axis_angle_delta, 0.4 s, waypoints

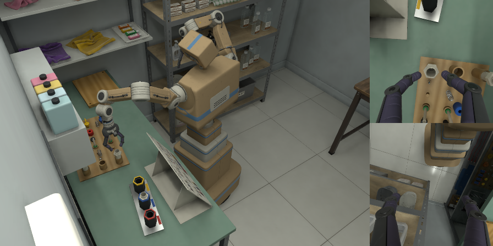R 314 -146 238, 0 0 -100, 0 100 0, 126, tips 0 -74 146, 0 74 147. L 106 651 142, -21 4 -98, 18 98 0, 41, tips 0 29 146, 0 -29 147. Base. Camera -976 1238 1400, 50 -53 -68, -73 -68 -1

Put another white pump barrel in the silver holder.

right position: 0.0 0.0 0.0; index: 0.0 0.0 0.0
left position: 0.3 -0.1 -1.5; rotation: -0.17 -0.98 0.10 0.8; index: 0.0 0.0 0.0
base: 0.0 0.0 0.0
